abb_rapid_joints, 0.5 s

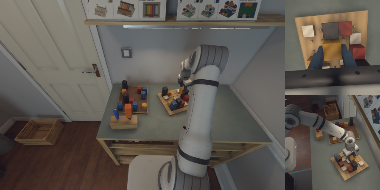R joints 13 41 88 -11 47 65, 660 -175 148, 5 -16 -99, -95 -32 0, 36. Torso joints 583. Base. Camera 4 151 755, 69 1 -72, 1 -100 0
MoveAbsJ [13.3,41.1,87.6,-11.3,46.7,65.1], vmax, fine, tool0;
g_MoveTo 35.9;
Set_torso [582.9];
Set_base [0.0,0.0,0.0];

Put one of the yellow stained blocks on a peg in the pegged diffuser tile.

MoveAbsJ [13.3,44.3,88.4,-12.1,42.7,66.3], vmax, fine, tool0;
g_MoveTo 27.9;
Set_base [0.1,0.0,0.0];
